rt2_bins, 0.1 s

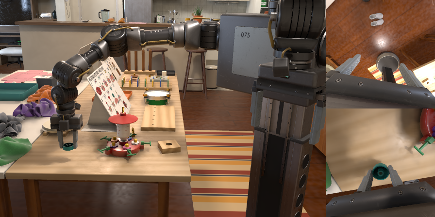R 582 -531 67, 0 0 -100, -73 69 0, 43. L 544 294 369, 0 0 -100, 0 -100 0, 110. Base. Camera 1126 558 597, -66 -69 -31, -72 69 2

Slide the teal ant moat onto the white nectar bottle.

0 124 129 148 128 127 132 178 128 128 128 128 128 128 0 128 128 128
